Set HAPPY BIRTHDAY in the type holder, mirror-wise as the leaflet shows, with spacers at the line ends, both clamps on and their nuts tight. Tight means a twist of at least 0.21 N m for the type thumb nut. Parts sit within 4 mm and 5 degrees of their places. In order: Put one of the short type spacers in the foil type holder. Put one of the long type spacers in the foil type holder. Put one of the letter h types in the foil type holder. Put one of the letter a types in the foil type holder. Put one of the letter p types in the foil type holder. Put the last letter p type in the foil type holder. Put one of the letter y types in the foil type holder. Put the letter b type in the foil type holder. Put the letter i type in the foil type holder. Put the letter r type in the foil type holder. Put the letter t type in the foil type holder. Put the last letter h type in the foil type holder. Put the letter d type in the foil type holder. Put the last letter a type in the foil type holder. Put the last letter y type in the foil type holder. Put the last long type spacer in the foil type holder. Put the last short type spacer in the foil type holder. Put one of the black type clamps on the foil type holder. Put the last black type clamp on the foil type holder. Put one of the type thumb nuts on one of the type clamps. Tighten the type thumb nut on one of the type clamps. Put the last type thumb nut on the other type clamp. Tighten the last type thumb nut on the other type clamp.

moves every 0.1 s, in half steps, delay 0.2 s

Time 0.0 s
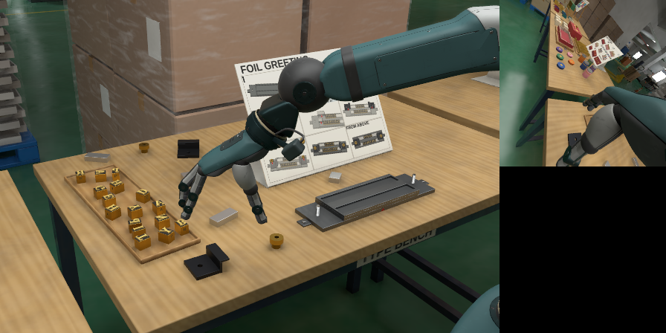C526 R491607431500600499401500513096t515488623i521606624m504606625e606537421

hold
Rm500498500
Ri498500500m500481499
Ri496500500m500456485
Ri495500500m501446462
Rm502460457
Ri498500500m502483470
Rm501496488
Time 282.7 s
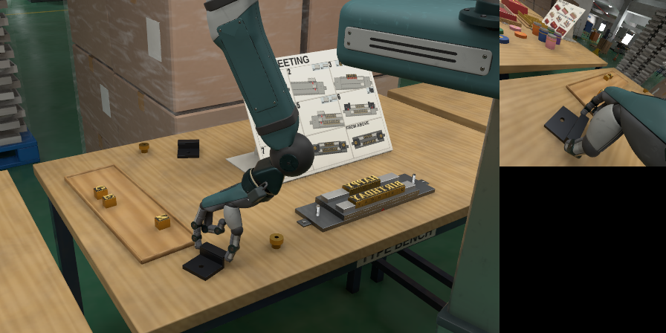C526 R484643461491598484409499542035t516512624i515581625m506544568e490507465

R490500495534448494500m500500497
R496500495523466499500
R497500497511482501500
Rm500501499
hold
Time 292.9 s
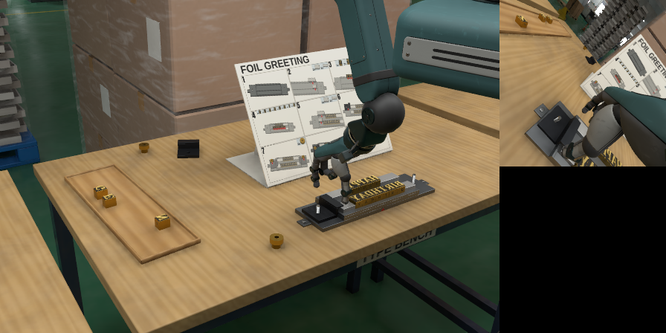C526 R542631506507599508437498578047t515504625i515589626m506543574e544496508

R455420552552438474500
R452426555558438469500
R450430559562442468500
R452434560560448469500
R458442555549462474500
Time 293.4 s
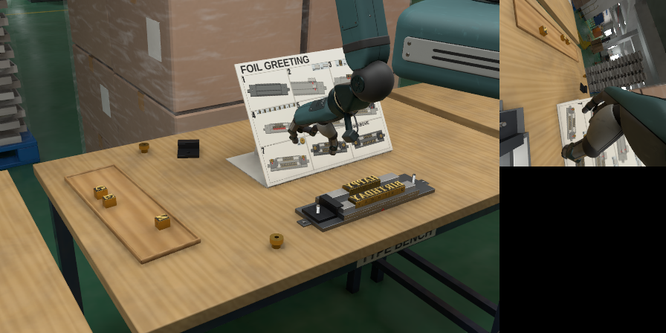C526 R532610521513582556406492534047t515504625i515589626m506543574e540482503

R465452546535474480500
R478466532521486490500
R486478520510494496500
R495490510
R498496504
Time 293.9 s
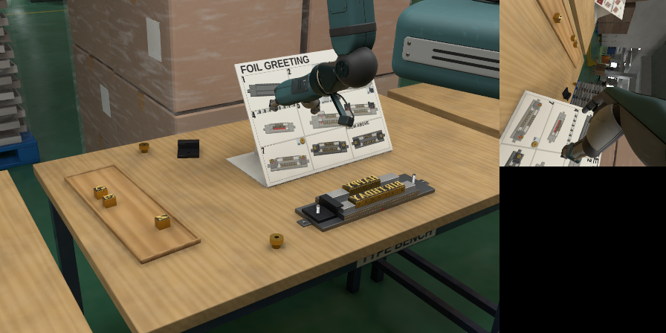C526 R524598532510561579401500512047t515504625i515589626m506543574e539476501

hold
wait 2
R500508500e500508500
R500522500e500522500
R500538500e500536500
R500550500e498550501
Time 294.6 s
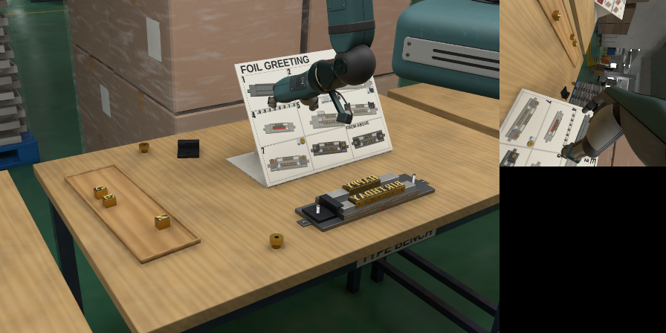C526 R523599532510561579401500512047t515504625i515589626m506543574e539477501

R500556500e497556503
R500550500e498550501
R502546499e500544500
R502544499e502542499
R500546500e500544500
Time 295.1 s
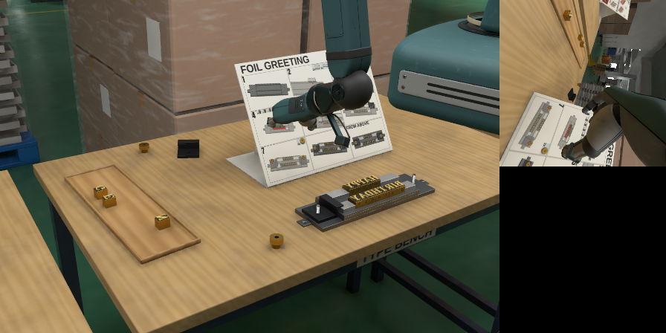C526 R523612532510561579401500512047t515504625i515589626m506543574e539490501

R500544500e500544500
R500542500e500540500
R500532500e503532497
R500518500
hold
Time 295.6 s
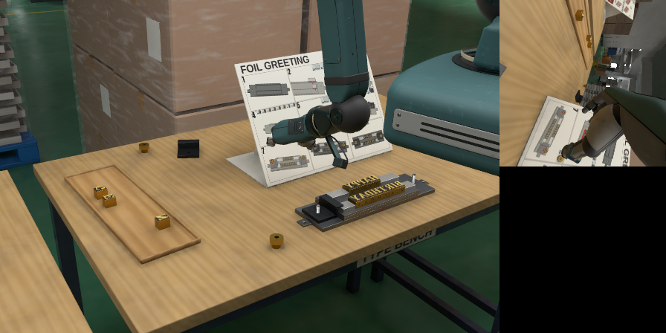C526 R523623532510561579401500512047t515504625i515589626m506543574e539501501

hold
hold
hold
R489500496500498500500
R477500491500494500500
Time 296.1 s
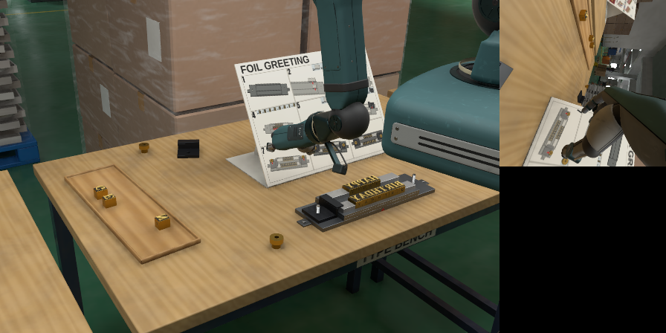C526 R523624532510561579401500512047t515504625i515589626m506543574e539502501

R453498482500488500500
R429498476500482500500
R404498477500480500500
R387500489500480500500
R384500518500484500500
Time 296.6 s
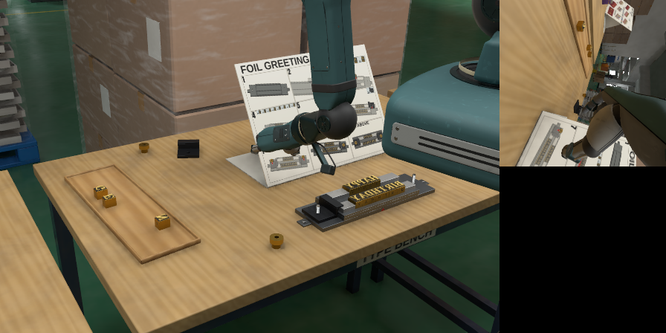C526 R509624528500561580400500501047t515504625i515589626m506543574e532501494

R388500551
R401498578
R415498594498502501500
R424500602498504501500
R428504607500506500500
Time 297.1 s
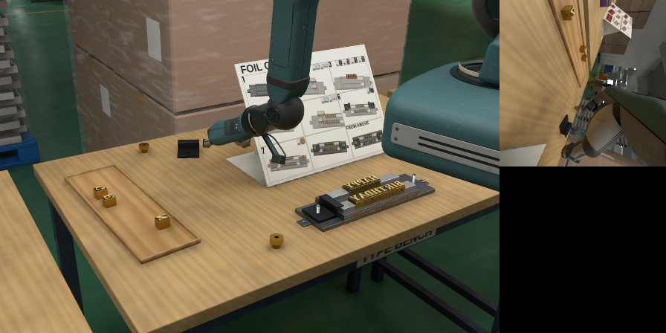C526 R482624543496560580400500494047t515504625i515589626m506543574e528503491

R430506608500506500500
R435510609500506500500
R439518610500506500500
R444528607500506500500
R457542585
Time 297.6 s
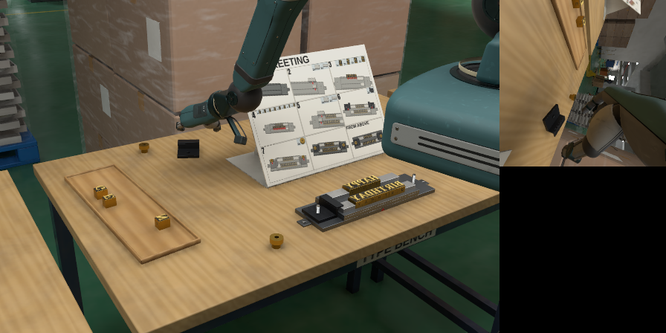C526 R465626572500561579400501499047t515504625i515589626m506543574e529519496

R472552559500504500500
R485548529
R494536508
R499520498501500502500
hold
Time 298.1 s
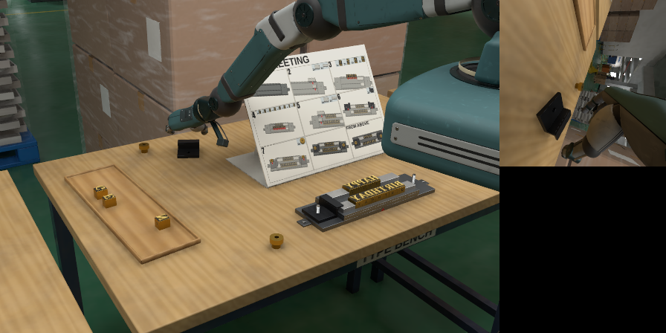C526 R459637586502561579400501502047t515504625i515589626m506543574e532544497

hold
hold
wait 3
R501504504
R504508507498502501500
R502514506
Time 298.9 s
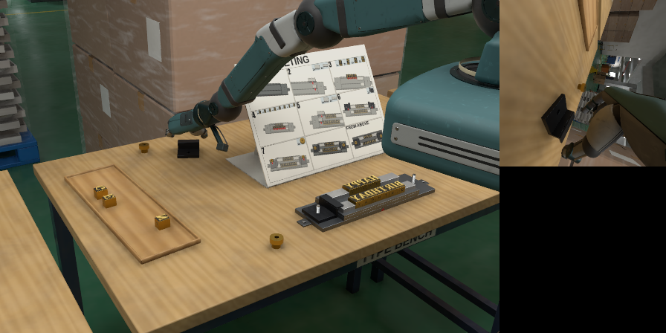C526 R459638585502561579400500502047t515504625i515589626m506543574e532546496

R501518502
R500522500
R500520500t500504500i500497500
hold
R500504500t500504500
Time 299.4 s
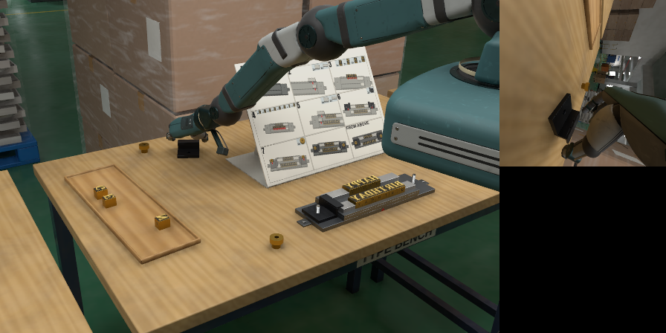C526 R459642586502562579400500503047t515504625i515589626m506543574e534554495

Rt500504500i500497500
Rt500504500
Ri500497500
Rt500503500i500497500
Rt500503500i500496500
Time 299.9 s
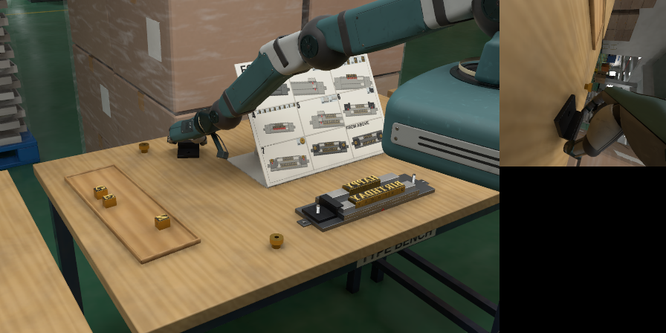C526 R459643586502561579400500503036t515511625i515583626m506543574e534555495

Rt500499500
Rt500502500i500498500m500500499
Rt500507499i501495499m500500497
Ri501494499
Rt501509499i501492499m500500497
Rt500509500m500500497
Ri500492500m500500497
Rm500500497
Rm500500497
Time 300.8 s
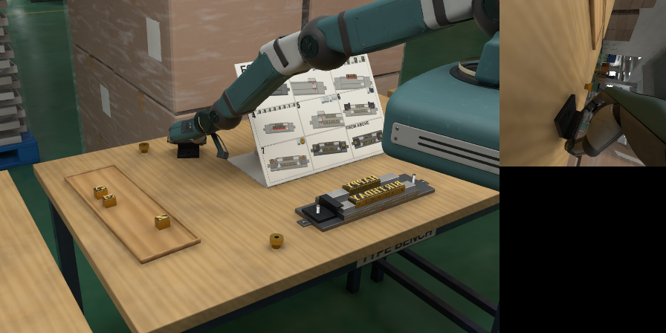C526 R459643586502561579400500503035t515513624i515582625m506543570e534555495

Rt501506500i501494500
Rt500502500i500498500m500500501
Rt500499500i500501500m500500502
Rt500497500i500503500
Rt500496500i500504500
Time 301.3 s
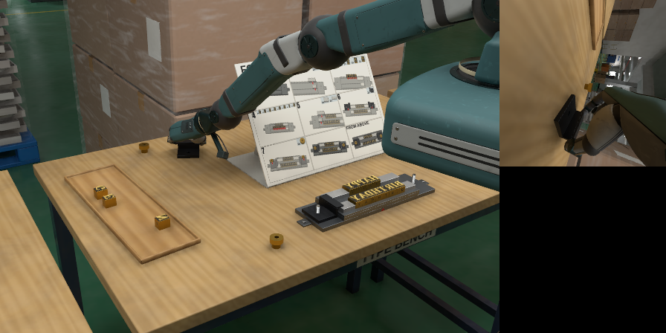C526 R459643586502561579400500503037t515511625i515583626m506543568e534555495

hold
Rm500500502
R500500503m500500504
R498500507t500504500i500496500m500500505
R500502506t500503500m500500504
Rt500503500i500496500
R500500500500500500500t500503500i500495500
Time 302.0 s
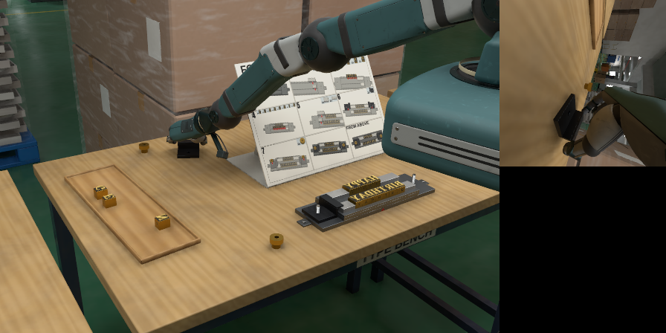C526 R459644587502561579400500503039t515510625i515584626m506543573e535557494

hold
Rt500500499i500498500
Rt501504500i501495500m500500498
Rt501507499i501493499m500500497
Rt500507500m500500497
Rt500509499i500492499m500500497
Rm500500497
Rm500500497
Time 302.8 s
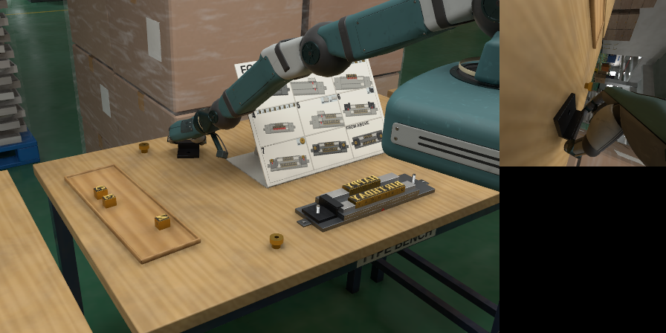C526 R459644587502561579400500503036t515511624i515581625m506543571e535558494

Ri501491500m500500497
Rt500511499i501489499m500500497
Rt501519498i502482498m500500497
Rt501525496i502476495
Rm500501498
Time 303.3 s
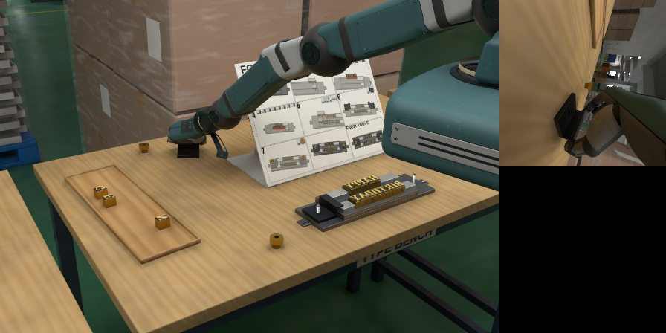C526 R459644587502561579400500503035t515512624i515580625m506543566e535558494

R501498502t502526496i503475495
R501494502m500501498
R501490502
R498482501
R500470500
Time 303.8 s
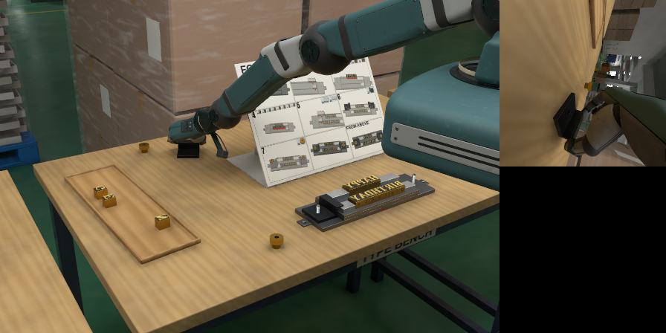C526 R459643587502561579400500503035t516512625i516579625m506545563e535556494

R502446496496502501500
R504422489487506503500
R512408465474512507500
R526410438463518509500
R535432412452526512500
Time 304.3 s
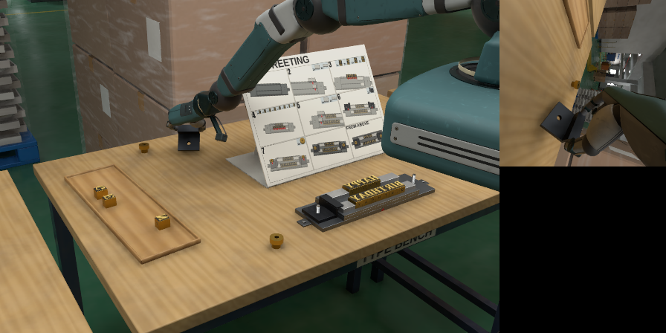C526 R460629584504568573400498507034t516513625i516579625m506545563e531531498

R542458395447532512500
R545478390443536510500
R545484390441542508500
R543488391438550508500
R545490390437556504500
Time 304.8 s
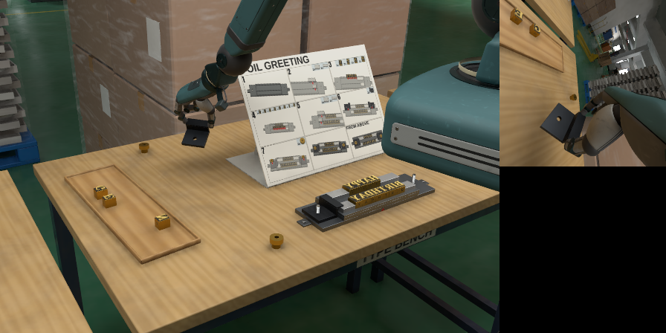C526 R470619557510594534407497536034t516513625i516579625m506545563e531500493

R550492393438562501500
R559492397439568497500
R573494408444576493500
R588496419446582489500
R601500439451588487500
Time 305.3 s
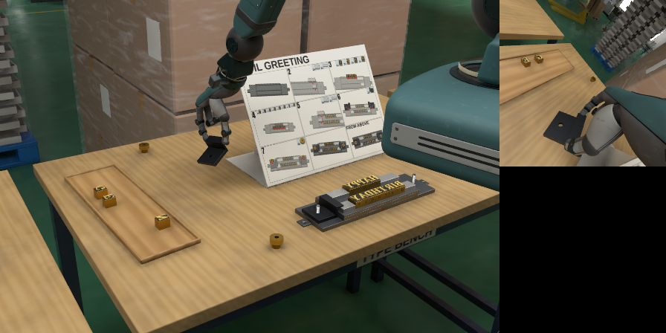C526 R485617528511596476440526576034t516513625i516579625m506545563e534486487

R611504460456592483500t501523495i501477495
R612508480462590480500t500513496i500489497
R573504495477560486500t498491504i497508505m500499512
R528502499t498490505i498509505
Rt499494504i499506504m500500509
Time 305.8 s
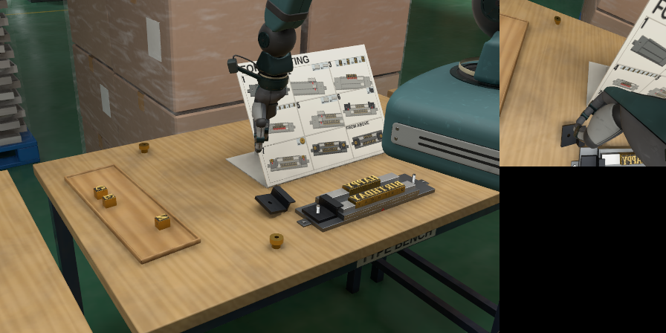C526 R508617517490582444506557582000t516539621i517554622m506544565e542480490

R500502500499500498500t500502501i500498501
Rt500506500i500495500
Rt500507500i501494500
Rt500506500i501494500
Rt500505500i501494500
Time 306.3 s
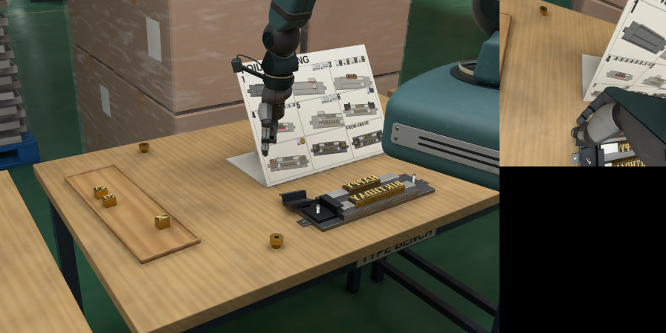C526 R509617518490582443508558581000t515536625i516557626m506544574e542480491

Rt500502500i500498500
R506506500501496502500t500485500i499514500
R513516502504492502500t500482500i498519500
R527536503511476506500i499517499
R544556505521456509500
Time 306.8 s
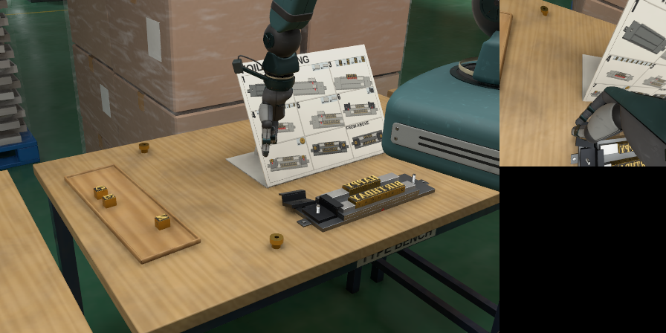C526 R510619518491582444506557582009t515529625i516563626m506544574e543481491

R552568505526444509500
R555572505529444506500
R545558503524460503500
R533540501514480501500
R518520503
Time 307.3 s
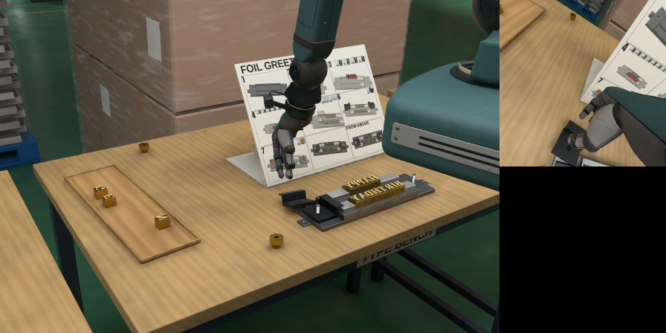C526 R522635519506592461467539586021t515522625i515572626m506544574e544490499

hold
hold
R500500500
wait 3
R500512500
R501526502
